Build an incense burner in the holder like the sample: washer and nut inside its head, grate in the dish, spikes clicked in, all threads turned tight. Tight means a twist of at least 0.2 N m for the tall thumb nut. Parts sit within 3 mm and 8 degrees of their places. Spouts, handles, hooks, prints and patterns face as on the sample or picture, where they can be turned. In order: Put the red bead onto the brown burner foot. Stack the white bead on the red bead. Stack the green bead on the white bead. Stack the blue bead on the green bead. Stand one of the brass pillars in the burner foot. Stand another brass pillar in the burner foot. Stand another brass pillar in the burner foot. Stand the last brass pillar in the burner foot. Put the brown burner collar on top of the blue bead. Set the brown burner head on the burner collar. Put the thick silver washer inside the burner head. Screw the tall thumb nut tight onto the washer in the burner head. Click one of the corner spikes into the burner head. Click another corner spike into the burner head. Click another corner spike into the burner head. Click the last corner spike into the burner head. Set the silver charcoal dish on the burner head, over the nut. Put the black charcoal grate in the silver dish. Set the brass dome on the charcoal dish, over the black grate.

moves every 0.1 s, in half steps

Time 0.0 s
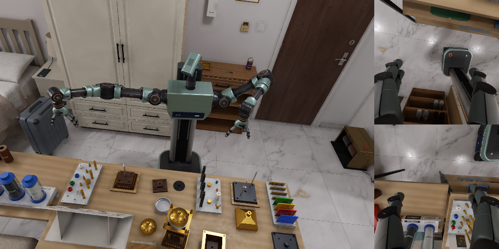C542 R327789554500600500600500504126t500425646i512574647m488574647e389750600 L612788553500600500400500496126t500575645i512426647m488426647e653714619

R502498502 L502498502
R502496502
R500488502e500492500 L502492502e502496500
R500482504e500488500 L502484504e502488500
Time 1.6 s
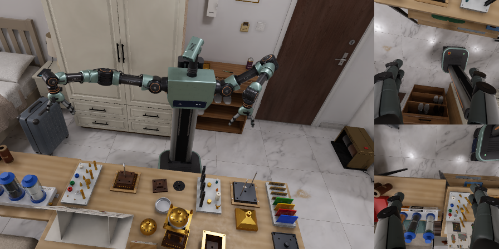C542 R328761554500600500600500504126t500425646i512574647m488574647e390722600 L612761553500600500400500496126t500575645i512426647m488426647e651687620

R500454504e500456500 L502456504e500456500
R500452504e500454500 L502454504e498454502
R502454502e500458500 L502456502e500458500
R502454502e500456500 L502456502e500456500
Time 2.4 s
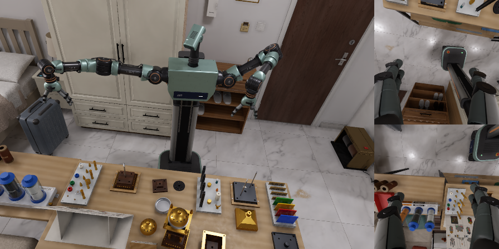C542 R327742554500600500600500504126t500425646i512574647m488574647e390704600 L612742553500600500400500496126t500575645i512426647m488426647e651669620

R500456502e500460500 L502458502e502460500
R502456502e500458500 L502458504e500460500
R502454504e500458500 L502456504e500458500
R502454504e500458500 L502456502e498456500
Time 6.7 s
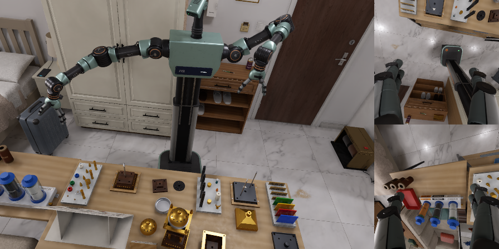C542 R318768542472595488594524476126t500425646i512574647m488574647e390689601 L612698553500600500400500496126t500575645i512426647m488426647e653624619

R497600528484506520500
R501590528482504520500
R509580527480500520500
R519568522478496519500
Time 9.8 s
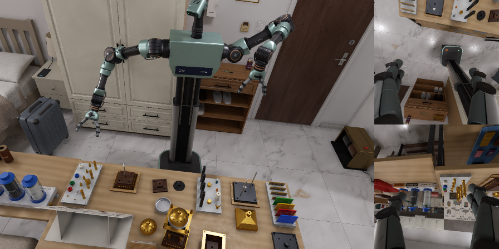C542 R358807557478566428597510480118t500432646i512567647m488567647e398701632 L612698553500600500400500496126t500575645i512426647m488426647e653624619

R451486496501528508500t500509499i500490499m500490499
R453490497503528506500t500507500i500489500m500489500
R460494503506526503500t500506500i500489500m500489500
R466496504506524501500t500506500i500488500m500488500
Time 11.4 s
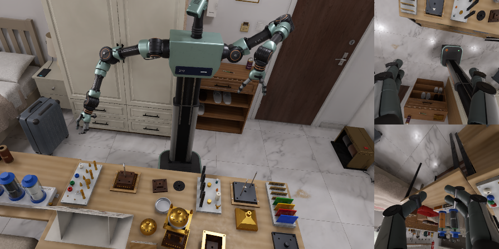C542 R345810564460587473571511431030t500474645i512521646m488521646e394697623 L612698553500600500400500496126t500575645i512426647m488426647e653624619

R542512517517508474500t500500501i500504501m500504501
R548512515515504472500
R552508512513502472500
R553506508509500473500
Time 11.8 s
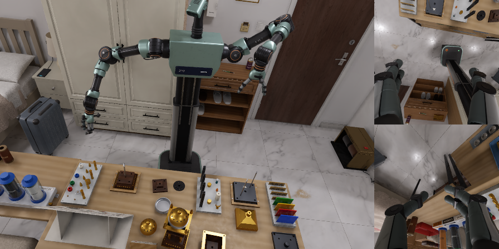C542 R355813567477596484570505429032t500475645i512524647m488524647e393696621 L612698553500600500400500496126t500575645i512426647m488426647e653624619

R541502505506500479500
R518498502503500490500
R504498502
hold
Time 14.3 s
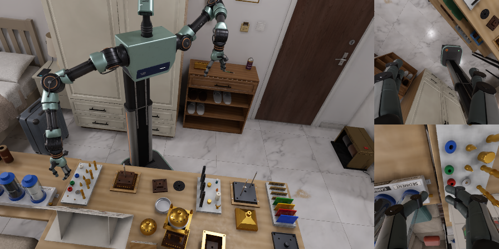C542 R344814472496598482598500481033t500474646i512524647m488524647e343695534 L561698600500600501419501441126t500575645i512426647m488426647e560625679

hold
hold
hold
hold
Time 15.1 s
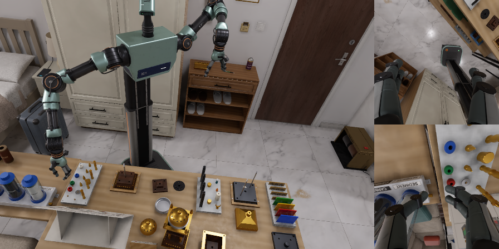C542 R345814473496598481598500480033t500474646i512524647m488524647e343696535 L562698601500600501419500441126t500575645i512426647m488426647e559624679

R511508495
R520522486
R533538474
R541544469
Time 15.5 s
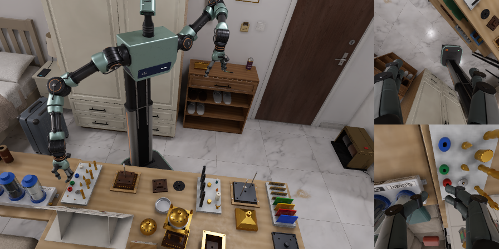C542 R349818469496598481598500481033t500474646i512524647m488524647e347707538 L562698601500600500419500441126t500575645i512426647m488426647e559624679

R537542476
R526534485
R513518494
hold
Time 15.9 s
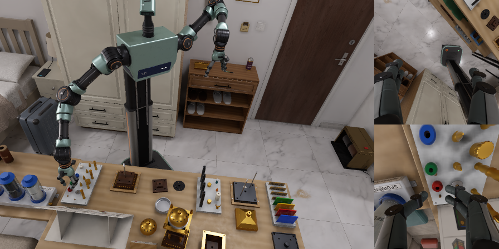C542 R355826465496598482598500481033t500474646i512524647m488524647e355719538 L562698601500600501419500441126t500575645i512426647m488426647e559624679

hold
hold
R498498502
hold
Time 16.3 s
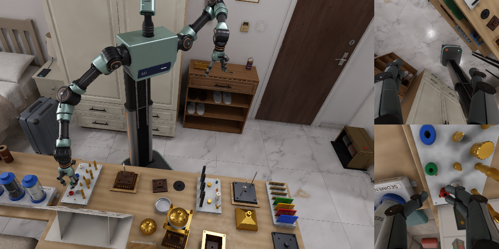C542 R355826466496598481598500481033t500474646i512524647m488524647e355719539 L562698601500600500419500441126t500575645i512426647m488426647e559624679

R500498502500502500500
R500496502500508500500
R502492500500516500500
R502490500500526500500
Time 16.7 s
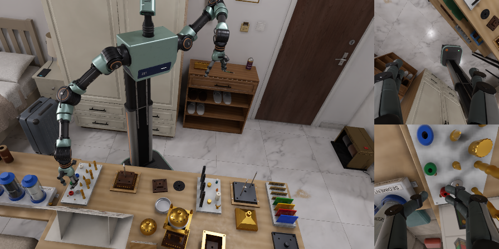C542 R355825465495598482597500475033t500474646i512524647m488524647e355718538 L562698601500600501419500441126t500575645i512426647m488426647e559624679

R502490498500532500500
R504490496500534500500
R505490493498536500500
R506492495500538500500
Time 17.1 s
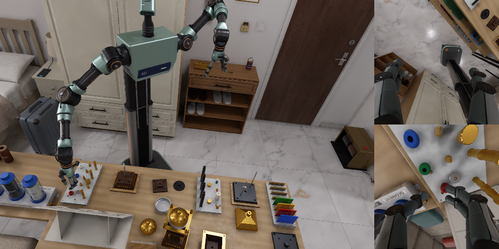C542 R356824464490598483587500451033t500474646i512524647m488524647e355719538 L562698601500600501419500441126t500575645i512426647m488426647e559624679

R506494495500538500500
R505496493500538500500
R506498495500538500500
R507498493500536500500
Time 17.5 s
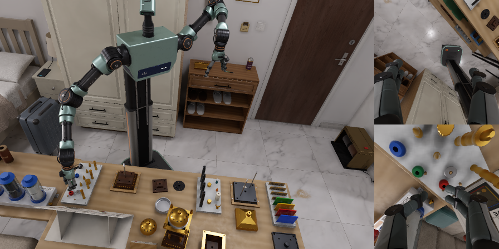C542 R357823463486598487570501429033t500474646i512524647m488524647e358721536 L562698601500600501419500441126t500575645i512426647m488426647e559624679

R507500491498536500500
R507502491498536500500
R505504493500536500500
R505504491500536500500
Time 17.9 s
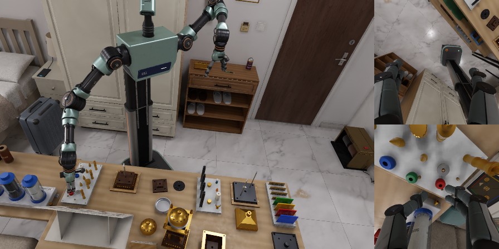C542 R358824461483598491548500412033t500474646i512524647m488524647e363724533 L562698601500600501419500441126t500575645i512426647m488426647e559624679

R505508493500536500500
R506508495500534500500
R504508498500528500500
R502506500500520500500
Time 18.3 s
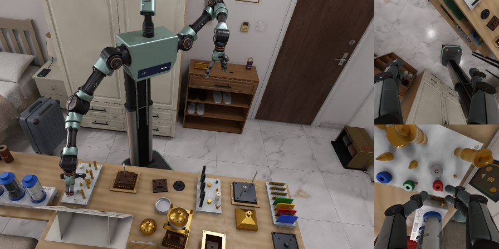C542 R359826459481598495526500403033t500474646i512524647m488524647e369727530 L562698601500600501419500441126t500575645i512426647m488426647e559624679

R500502500498512500500
R498500502498506500500
hold
hold
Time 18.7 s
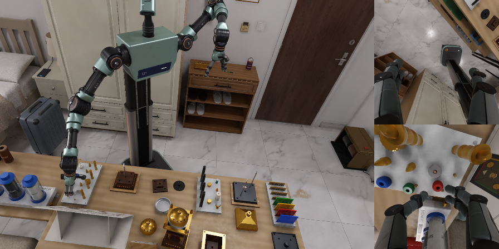C542 R359827459481598496520500402033t500474646i512524647m488524647e370727529 L562698601500600501419500441126t500575645i512426647m488426647e559624679

hold
R500512500
R500526498502498500500
R502530500
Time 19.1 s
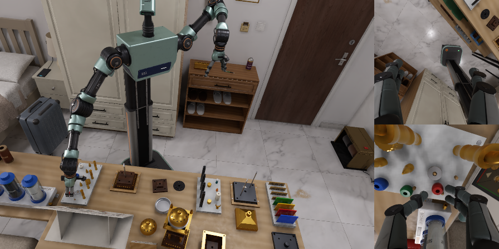C542 R359830459481598497520501402033t500474646i512524647m488524647e373729528 L562698601500600501419500441126t500575645i512426647m488426647e559624679

R500526500
R498516502
hold
hold
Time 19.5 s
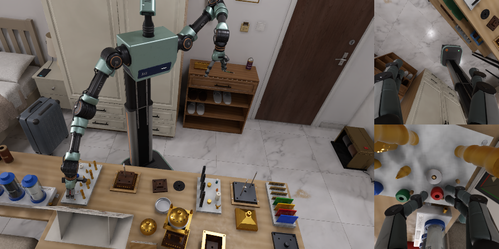C542 R359834459481598497520501402033t500474646i512524647m488524647e378730525 L562698601500600501419500441126t500575645i512426647m488426647e559624679

hold
R500498502t500504500i500496500m500496500
R500500500t500505500i500495500m500495500
Rt500505500i500495500m500495500
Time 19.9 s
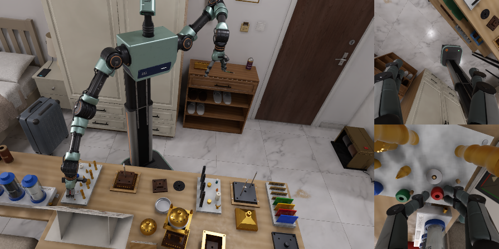C542 R359834459481598497520501402026t500478646i512521647m488521647e378730525 L562698601500600500419500441126t500575645i512426647m488426647e559624679

Rt500505500i500495500m500495500
Rt500505500i500495500m500495500
Rt500505500i500495500m500495500
Rt500500499i500495500m500500499
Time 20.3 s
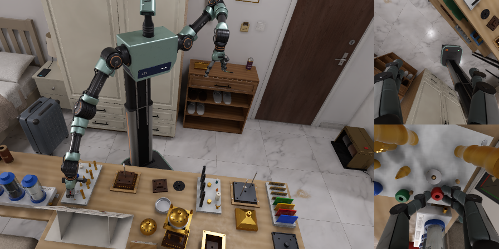C542 R359834459481598497520501402020t500481646i512517647m488518647e378730525 L562698601500600501419500441126t500575645i512426647m488426647e559624679

R500496502t500504499i500498499m500497499
R500484502t500507497i500496498m500494498
R500466504t500509497i500496498m500493498
R505446511500494500500t500507497m500495498
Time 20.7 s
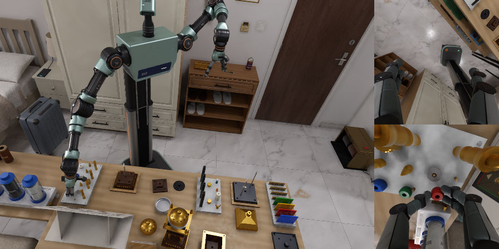C542 R360829459481598497521501402019t500482645i512516647m488518647e374729527 L562698601500600501419500441126t500575645i512426647m488426647e559624679

R514432519500486500500
R533426528500480498500m500494498
R552422532500476498500t500508498i500495498m500493498
R573428526500476498500t500509497i500494498m500492498
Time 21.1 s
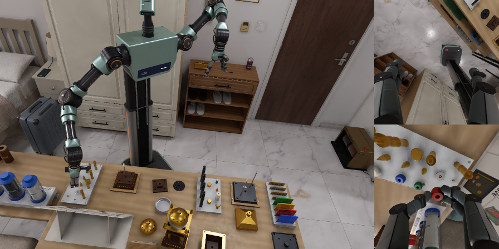C542 R368813465482598493536500407018t500482645i512516646m488518646e358720534 L562698601500600500419500441126t500575645i512426647m488426647e559624679

R590436516500476500500
R596446511502480500500
R600450513502482500500
R599456521500484498500
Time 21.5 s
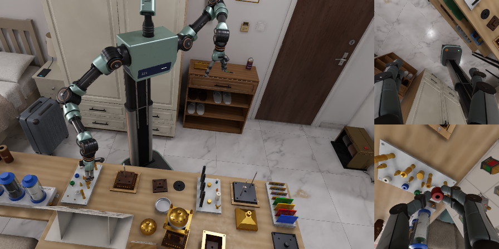C542 R389802467483598491549501413018t500482645i512516646m488518647e356718535 L562698601500600501419500441126t500575645i512426647m488426647e559624679

R598460529500486498500
R597462537500488500500
R597464541500490500500
R596466545500490500500
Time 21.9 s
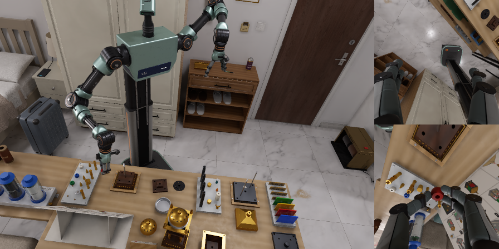C542 R410795475484598489556500417018t500482645i512516646m488518647e364728538 L562698601500600501419500441126t500575645i512426647m488426647e559624679

R594468548500490500500
R588470550500488500500
R578474547500488500500
R559480540500490500500
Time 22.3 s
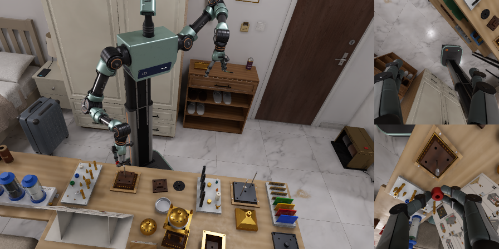C542 R428789485485598488563500423018t500482645i512516646m488518647e379741547 L563698601500600501419500441126t500575645i512426647m488426647e559624679

R538488530502490500500
R518496516
hold
hold
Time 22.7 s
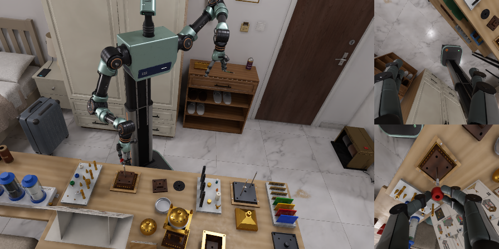C542 R432788488485598488566501425018t500482645i512516646m488518647e386745551 L563698601500600500419500441126t500575645i512426647m488426647e559624679

hold
hold
hold
R505504506
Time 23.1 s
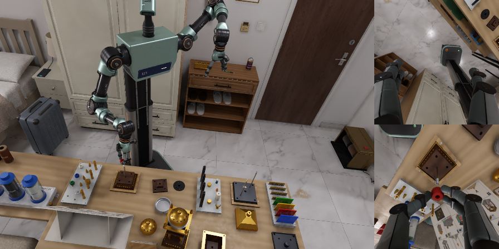C542 R432788487485598488566501425018t500482645i512516646m488518647e386745551 L562698601500600501419500441126t500575645i512426647m488426647e559624679

R509510509
R507514507
R502516504
R498518502
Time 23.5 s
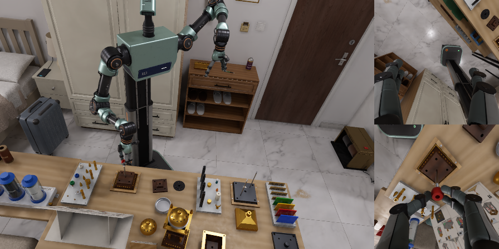C542 R433792488485598488566501425018t500482645i512516646m488518647e389746553 L563698601500600500419500441126t500575645i512426647m488426647e559624679

R498520502498500500500
R498532502496500502500
R498548502494500505500
R500566504491500509500
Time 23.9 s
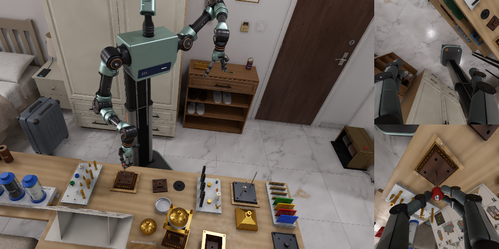C542 R433800488483597485566500425018t500482645i512516646m488518647e392748557 L562698601500600500419500441126t500575645i512426647m488426647e559624679

R500580504489500511500
R502584504487500512500
R500580502489500509500
R500572502493500507500
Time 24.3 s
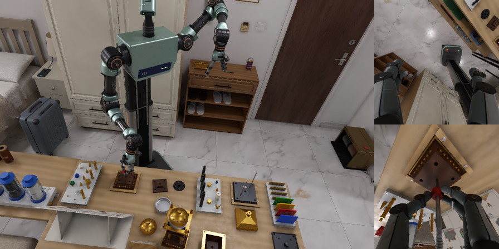C542 R434818489475594478566500425018t500482645i512516646m488518647e401750564 L563698601500600500419500441126t500575645i512426647m488426647e559624679

R500556500
R498540502
R498526502
R498512500
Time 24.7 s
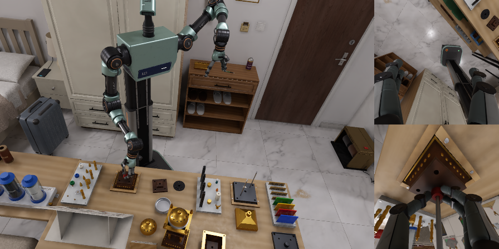C542 R434826489474594478566500425018t500482645i512516646m488518647e404751564 L563698601500600500419500441126t500575645i512426647m488426647e559624679

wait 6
R496500500
hold
hold
Rt500506498i500496499m500494498
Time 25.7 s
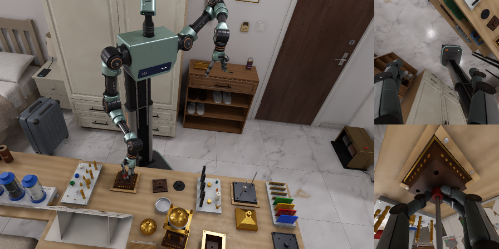C542 R434826489474594477566500425018t500482645i512516646m488518647e404750564 L563698601500600500419500441126t500575645i512426647m488426647e559624679

Rt500502499i500499499m500498499
Rt500499500i500501500m500501500
Rt500498500i500502500m500502500
Rt500497500i500503500m500503500
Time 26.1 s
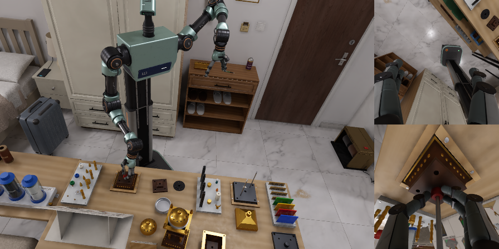C542 R434826489474594477566500425022t500480645i512517646m488520647e404750564 L563698601500600500419500441126t500575645i512426647m488426647e559624679

Rt500496500i500505500m500504500
Rt500495500i500509501m500505500
Rt500496500i500509501
Ri500508501
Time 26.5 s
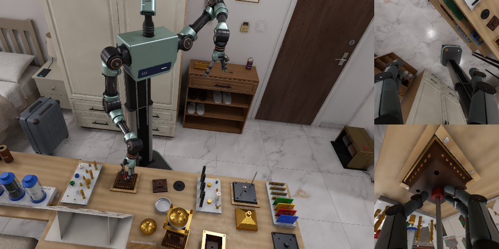C542 R433826489474594477566500425032t500475645i512524646m488524647e404750564 L563698601500600500419500441126t500575645i512426647m488426647e559624679

Ri500506501
Ri500505501
R500496500
R502482504
R502466504500498500500i500500501
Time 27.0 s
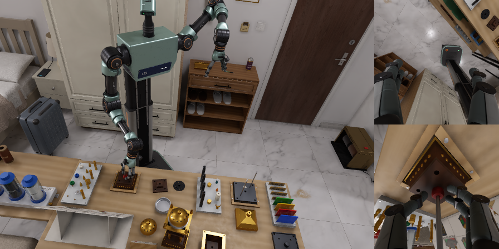C542 R434825489474594477566500425036t500474645i512529647m488525647e404751565 L563698601500600501419500441126t500575645i512426647m488426647e559624679

R493446491502498498500i500497500
R477436472502498496500
R457430457502496496500i500497499
R440432452504496498500
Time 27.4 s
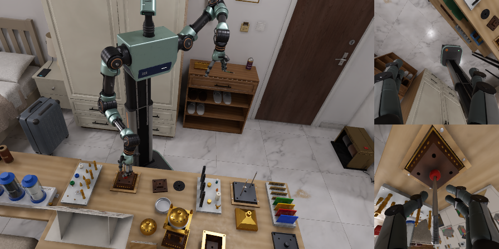C542 R430812484477595478567499426034t500474645i512526647m488525647e396749560 L563698601500600500419500441126t500575645i512426647m488426647e559624679

R423436456504496498500
R412448470504496496500
R403466493504496496500
R397484516504496498500
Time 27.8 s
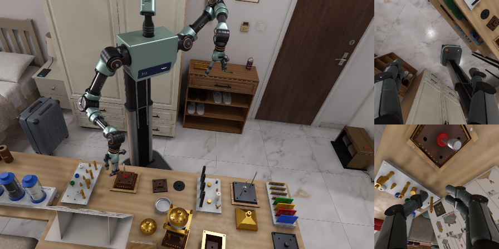C542 R412801477480596479570499428034t500474645i512525647m488525647e371737548 L562698601500600501419500441126t500575645i512426647m488426647e559624679

R398500540504496498500
R401512554504496496500
R408520559504496496500
R410526561504496498500
